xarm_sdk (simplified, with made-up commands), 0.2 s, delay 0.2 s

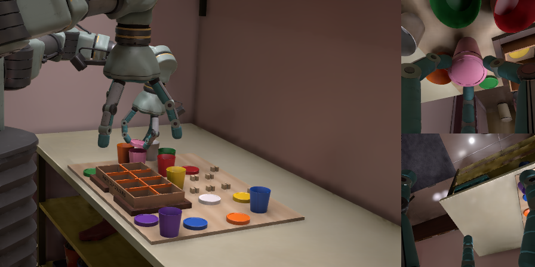R 449 57 311, 0 0 -100, 0 100 0, 142, tips 0 -82 147, 71 41 147, -71 41 147. L 106 703 92, -17 -11 -98, 87 -49 -10, 49, tips 0 31 145, 29 -17 146, -29 -16 146. Base. Camera 1019 -914 598, -40 88 -25, 90 42 6
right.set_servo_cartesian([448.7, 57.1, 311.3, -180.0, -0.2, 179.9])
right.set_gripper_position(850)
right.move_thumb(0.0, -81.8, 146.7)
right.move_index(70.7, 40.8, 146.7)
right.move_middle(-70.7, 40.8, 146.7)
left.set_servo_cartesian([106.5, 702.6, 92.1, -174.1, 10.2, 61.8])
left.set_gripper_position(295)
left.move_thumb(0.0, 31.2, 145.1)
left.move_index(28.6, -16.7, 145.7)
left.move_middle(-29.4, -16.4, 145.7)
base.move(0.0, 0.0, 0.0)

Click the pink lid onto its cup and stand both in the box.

right.set_servo_cartesian([448.7, 57.0, 311.3, -180.0, -0.1, 179.9])
left.set_servo_cartesian([106.8, 702.6, 80.7, -174.1, 10.2, 61.8])
left.set_gripper_position(207)
left.move_thumb(0.0, 7.1, 134.6)
left.move_index(-5.2, 0.9, 127.7)
left.move_middle(5.2, 1.2, 126.7)
base.move(0.1, 0.0, 0.0)
